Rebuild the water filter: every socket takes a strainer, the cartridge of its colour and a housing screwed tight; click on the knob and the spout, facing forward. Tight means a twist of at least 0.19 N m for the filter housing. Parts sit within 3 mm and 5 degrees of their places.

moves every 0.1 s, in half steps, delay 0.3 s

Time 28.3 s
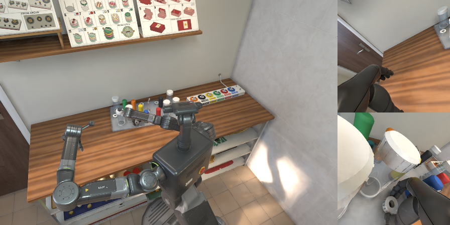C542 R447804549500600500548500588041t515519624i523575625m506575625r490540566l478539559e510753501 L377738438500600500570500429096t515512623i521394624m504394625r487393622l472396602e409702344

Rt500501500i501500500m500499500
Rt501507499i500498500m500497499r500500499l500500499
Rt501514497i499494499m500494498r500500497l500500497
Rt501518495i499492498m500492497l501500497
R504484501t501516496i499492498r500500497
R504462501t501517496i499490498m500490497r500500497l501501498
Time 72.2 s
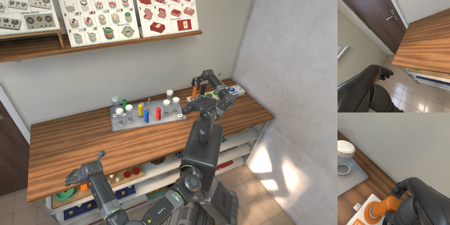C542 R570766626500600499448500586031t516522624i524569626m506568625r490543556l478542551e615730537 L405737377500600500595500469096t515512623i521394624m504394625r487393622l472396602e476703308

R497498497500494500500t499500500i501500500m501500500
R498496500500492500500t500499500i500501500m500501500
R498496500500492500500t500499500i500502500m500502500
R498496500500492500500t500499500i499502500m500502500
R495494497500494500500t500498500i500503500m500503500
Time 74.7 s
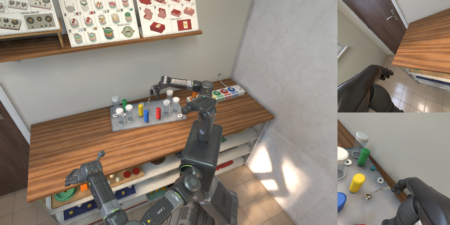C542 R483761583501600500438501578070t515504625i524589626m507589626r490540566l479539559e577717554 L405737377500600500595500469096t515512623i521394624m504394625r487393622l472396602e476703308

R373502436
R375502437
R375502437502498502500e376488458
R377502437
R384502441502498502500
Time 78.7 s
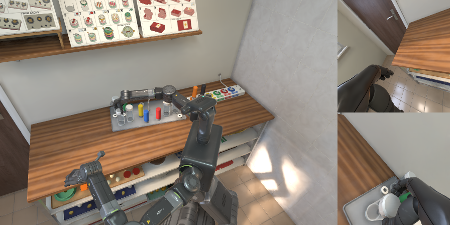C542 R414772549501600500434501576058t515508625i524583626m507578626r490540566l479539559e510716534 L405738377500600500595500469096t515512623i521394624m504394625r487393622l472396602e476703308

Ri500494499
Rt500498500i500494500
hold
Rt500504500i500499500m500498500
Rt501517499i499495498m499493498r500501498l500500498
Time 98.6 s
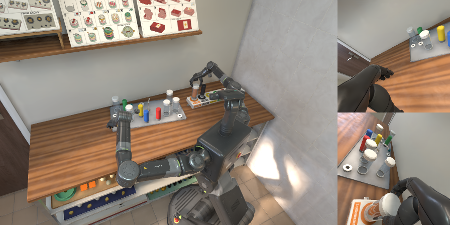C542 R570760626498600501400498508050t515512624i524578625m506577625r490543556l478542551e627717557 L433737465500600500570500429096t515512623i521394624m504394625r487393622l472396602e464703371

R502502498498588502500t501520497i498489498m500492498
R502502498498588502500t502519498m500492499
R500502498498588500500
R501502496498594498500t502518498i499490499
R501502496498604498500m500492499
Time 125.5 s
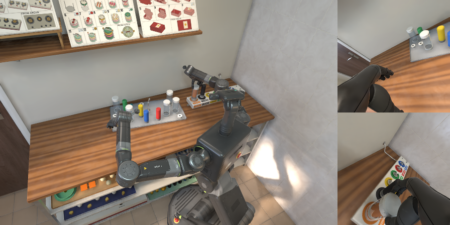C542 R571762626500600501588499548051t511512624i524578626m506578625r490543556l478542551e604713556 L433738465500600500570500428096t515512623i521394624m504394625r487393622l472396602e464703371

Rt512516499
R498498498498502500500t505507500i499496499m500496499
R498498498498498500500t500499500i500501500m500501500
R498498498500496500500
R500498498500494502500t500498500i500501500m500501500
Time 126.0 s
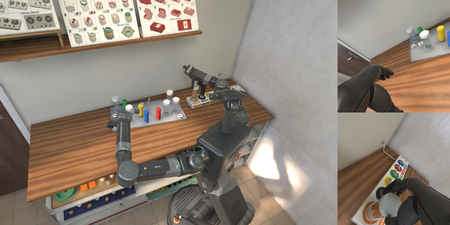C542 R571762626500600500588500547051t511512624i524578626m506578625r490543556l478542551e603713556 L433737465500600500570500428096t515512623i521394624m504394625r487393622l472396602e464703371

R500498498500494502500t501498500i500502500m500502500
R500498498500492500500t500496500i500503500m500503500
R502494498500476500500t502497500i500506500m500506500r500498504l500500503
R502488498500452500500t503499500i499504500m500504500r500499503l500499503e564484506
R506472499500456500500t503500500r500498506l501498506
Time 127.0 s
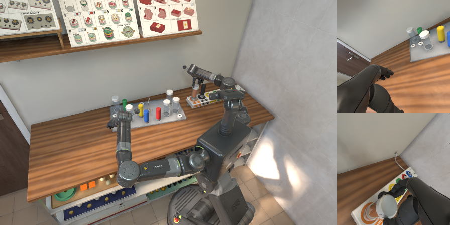C542 R572756626500600500570500571063t514508624i523586626m506586626r490541562l478540557e615710557 L433737465500600500570500429096t515512623i521394624m504394625r487393622l472396602e464703371

R627504537514536511500r500500502l501500501
R628512539514536509500r500499501e563512494
R627514539515534507500r500499501l500499501e555508494
R623514538515534505500
R613512534515532505500
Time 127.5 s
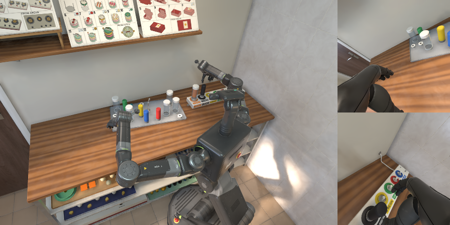C542 R596751635493599510585500553063t515508624i523586626m506586626r490541565l479540559e628709557 L433737465500600500570500428096t515512623i521394624m504394625r487393622l472396602e464703371

R602512529513530505500
R579508522512522503500
R556504515508516502500
R531500507506510501500
R512498501
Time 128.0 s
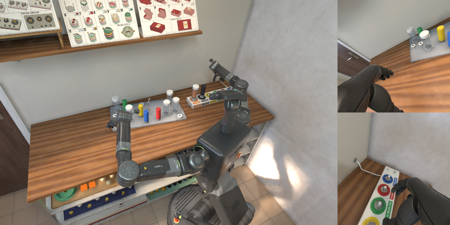C542 R624755644493597523596501528063t515508624i523586626m506586626r490540566l478539560e638712555 L433737465500600500570500429096t515512623i521394624m504394625r487393622l472396602e464703371

hold
hold
hold
hold
hold
R501496496
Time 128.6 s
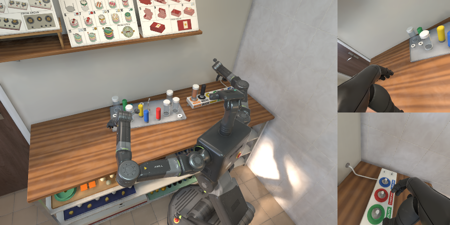C542 R629756646493596527597501522063t515508624i523586626m506586626r490540566l478539560e640713555 L433737465500600500570500429096t515512623i521394624m504394625r487393622l472396602e464703371

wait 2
R500496498
hold
B501502502
B505510509
B511523522
B516537536
B520548546
B523553550
R497496495500500498500 B523552550
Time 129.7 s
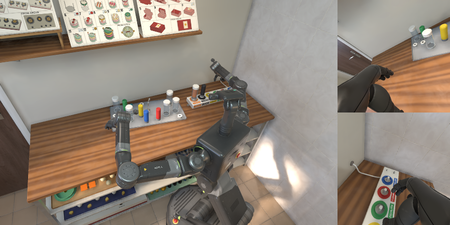C542 R621756647492596526597501525063t515508624i523586626m506586626r490540566l478539560e632713555 L430736460499600499572500430096t515512623i521394624m504394625r487393622l472396602e461703366

B521549547
B517539537
B511525524
B505511512
B506508510
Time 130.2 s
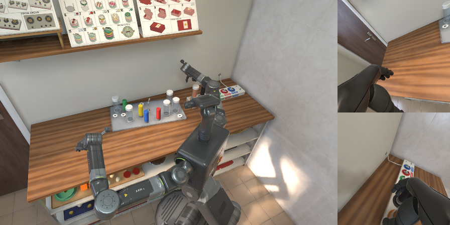C542 R553755637489596525591500542063t515508624i523586626m506586626r490540566l478539560e584713550 L398738420501600500583499444096t515512623i521394624m504394625r487393622l472396602e449703334

B514516519
B523529533
B531540544
B535546549
B536547550
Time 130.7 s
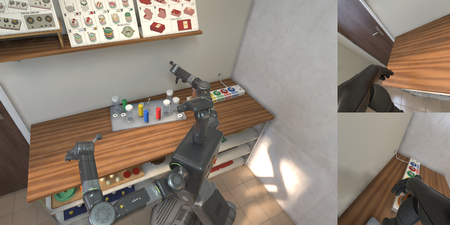C542 R533756633486596524588501547063t515508624i523586626m506586626r490540566l478539560e565713547 L393736406499600499586500450096t515512623i521394624m504394625r487393622l472396602e445703322

B532543547
B526534538
R515500505 B517522526
B508510512
hold
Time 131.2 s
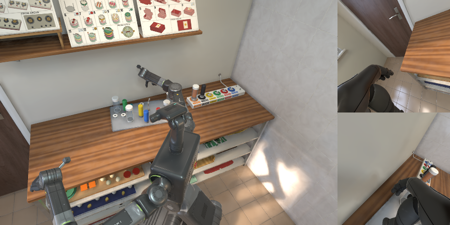C542 R466755614483596522578499562063t515508624i523586626m506586626r490540566l478539560e516713537 L367739366501600500594499466096t515512623i521394624m504394625r487393622l472396602e437703295

hold
hold
hold
hold
hold
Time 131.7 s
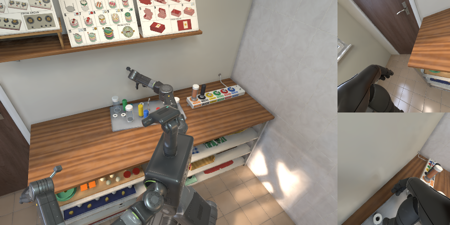C542 R452755608482596521575500566063t515508624i523586626m506586626r490540566l478539560e504713533 L365737356500600500595500470096t515512623i521394624m504394625r487393622l472396602e436703287

hold
hold
R502518498
R500542500
R500574500
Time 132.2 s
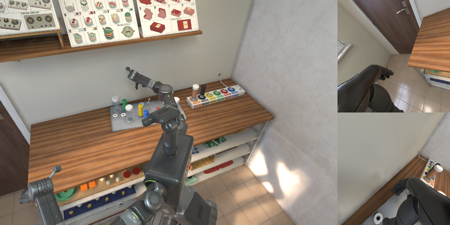C542 R451755608482596521575500566063t515508624i523586626m506586626r490540566l478539560e503713533 L364738356500600500595500470096t515512623i521394624m504394625r487393622l472396602e435703287

R500594502
R500614502
R500620502500500502500
R500614500
R500598498e476540488
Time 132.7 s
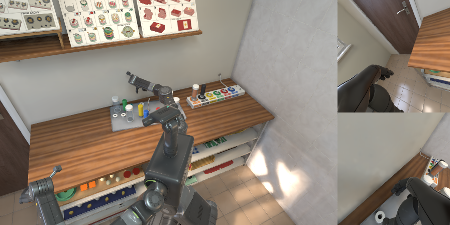C542 R451769609482596521575500566063t515508624i523586626m506586626r490540566l478539560e503718533 L364737356500600500595500470096t515512623i521394624m504394625r487393622l472396602e435703287

R501572496e477530491
R502546498e481522492
R502522498
hold
hold
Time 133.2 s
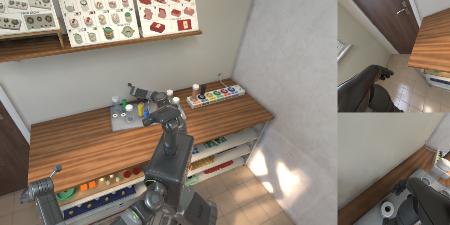C542 R451794609481596520575501566063t515508624i523586626m506586626r490540566l478539560e497729530 L364737356500600500595500470096t515512623i521394624m504394625r487393622l472396602e435703287

hold
hold
R500508498500504500500t500503500i500498500m500497500
R501520496500508500500t500505500i500496500m500495500
R501528496500510500500t500505500i500496500m500495500
R501524496500510500500t500504500i500496500m500496500
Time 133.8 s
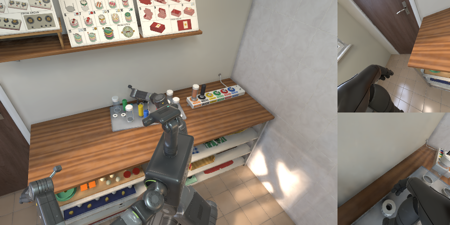C542 R451798609481596520575501566063t515508624i523586626m506586626r490540566l478539560e496731530 L364737356500600500595500470096t515512623i521394624m504394625r487393622l472396602e435703287

R500514498t500504500i500498500
Rt500501500i500498500
R502498498t500504500i500498500m500498500
Rt500499500i500499500m501500500 L502498498
Rt500499500
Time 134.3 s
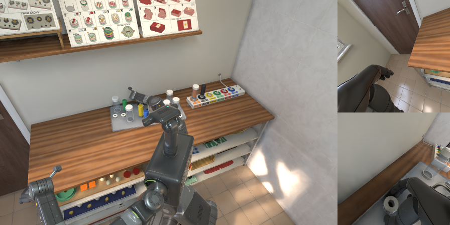C542 R451804609483596521580501560051t515514624i523580626m506579625r490540566l478539560e490735526 L364738356500600500595500470096t515512623i521394624m504394625r487393622l472396602e435703287

Rt500504500i500495500m500495500
hold
Ri500495500m500495500
Rt500504500i500494500m500495500
Rt500504500i500494500m500495500
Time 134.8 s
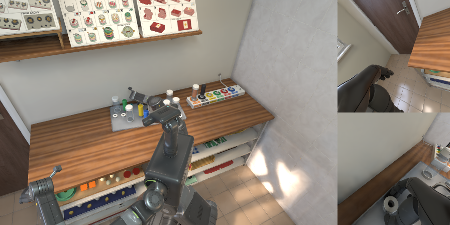C542 R451804609483596521580501560044t515517624i523576626m507576625r490540566l478539560e490735526 L364738356500600500595500470096t515512623i521394624m504394625r487393622l472396602e435703287

Rt500504500i500494500m500495500
Rt500499500i500500499m500495500
Rt500504499i500497499m500499499
Rt501512498i500494499m499497499r500500498l501501498
Rt502519496i499491499m499494498r500500497
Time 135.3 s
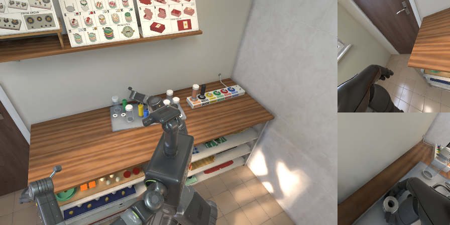C542 R451804609483596521580501560035t515520625i524570626m507569626r490540566l478539560e490735526 L364738356500600500595500470096t515512623i521394624m504394625r487393622l472396602e435703287

R502486498t501516497i499492498r500500497l501501497
R502464498i499490498m500493498r500500497
R502432498t501515497r500500497l500500498
R502404498i499491498r500500497l500500498
R511382498
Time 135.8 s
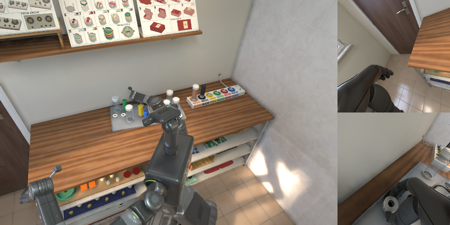C542 R451803609483596521580501561033t515522624i524570626m506569625r490540563l479540557e490735526 L364738356500600500595500470096t515512623i521394624m504394625r487393622l472396602e435703287

R527372500500496500500t502518496i498490497r500500497l500501498e564436525
R553378502500490500500m500493497l500501498e593440525
R585396503500486500500r500501497l500501498
R612414505500482500500l500501498
R626436504500478500500
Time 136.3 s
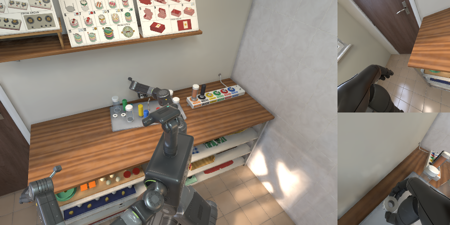C542 R454777609482596521579501562032t515522624i524569626m506568625r490540559l479541554e501723532 L364738356500600500595500470096t515512623i521394624m504394625r487393622l472396602e436703287

R632450505500476500500i499490498m500493498r499501499
R634458504500476500500
R634464506500476500500
R636468504500476500500t502516497i499491498m500494498r500502499
R636472504500476500500t502513497i499492498m500495498
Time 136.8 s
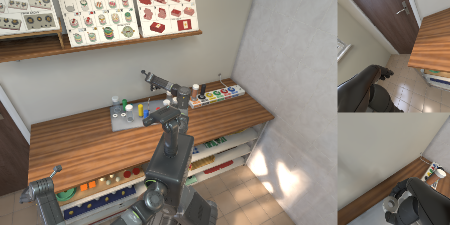C542 R479761610479596519568500573032t515522624i523569625m506568625r490541557l478542551e535717534 L364737356500600500595500470096t515512623i521394624m504394625r487393622l472396602e435703287

R638478505500476500500e595528452 Le500498500
R638482505500476500500t501514497
R638486505500476500500t501516497i499491498m499494499
R632484505502478498500t502518496i499490498m499494498
R618486504502480498500t502519496m500493498
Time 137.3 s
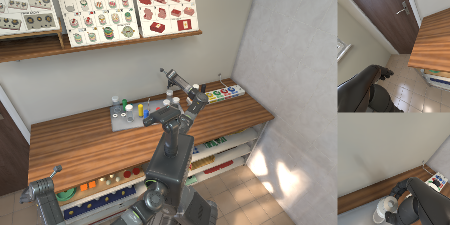C542 R516754612476596513550501587033t515521624i524569626m507568625r490543556l478542551e563722525 L364737356500600500595500470096t515512623i521394624m504394625r487393622l472396602e435703287

R594488503500484498500e526514477
R567490503500488500500
R537494500500492500500
R515496499t502515497i498491498m500494498
R502496498t501513497i498492498m500495498
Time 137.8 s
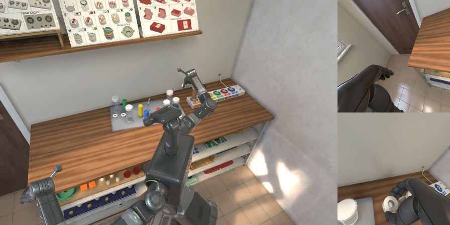C542 R544751614474596510536500593032t515522624i524569626m506568625r490543556l478542551e576726515 L365737356500600500595500470096t515512623i521394624m504394625r487393622l472396602e435703287

hold
Ri499492498
hold
hold
R494498499
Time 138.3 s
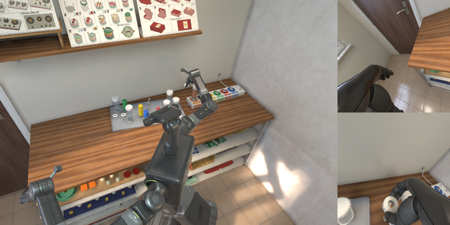C542 R549750614474596509532500595033t515521624i523569626m507568625r490543556l478542551e577727514 L364737356500600500595500470096t515512623i521394624m504394625r487393622l472396602e435703287

R492498500
hold
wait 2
B499499500
B494494500
B486487500
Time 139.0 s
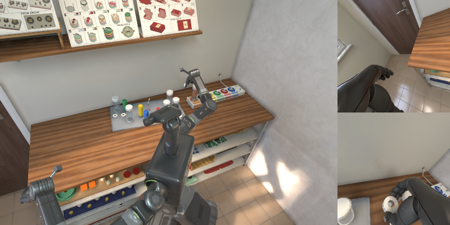C542 R548751614474596509533500595033t515521624i524569626m507568625r490543556l478542551e577727515 L364737356500600500595500470096t515512623i521394624m504394625r487393622l472396602e435703287

B476478500
B467470501
B461463501
B456458500
B452456500
